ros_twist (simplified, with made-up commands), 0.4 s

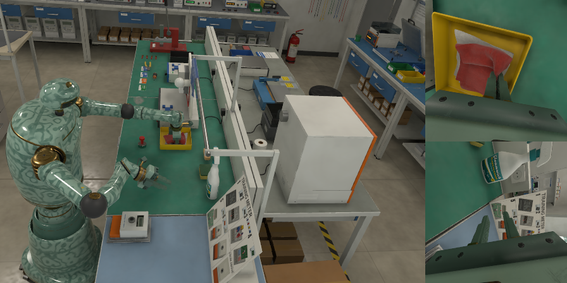R 578 -198 969, 87 0 -50, 50 -2 87, 30. L 651 324 841, 7 25 -97, 1 -97 -25, 4. Base. Camera 538 -1417 2107, 15 80 -58, 99 -12 9

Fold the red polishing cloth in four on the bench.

right_twist: {linear: {x: 0.000, y: 0.000, z: 0.000}, angular: {x: 0.00, y: 0.00, z: 0.00}}
right_gripper: {position: 0.030}
left_twist: {linear: {x: 0.000, y: 0.002, z: 0.007}, angular: {x: -0.02, y: 0.00, z: 0.00}}
left_gripper: {position: 0.005}
cmd_vel: {linear: {x: 0.000, y: 0.000}, angular: {z: 0.000}}
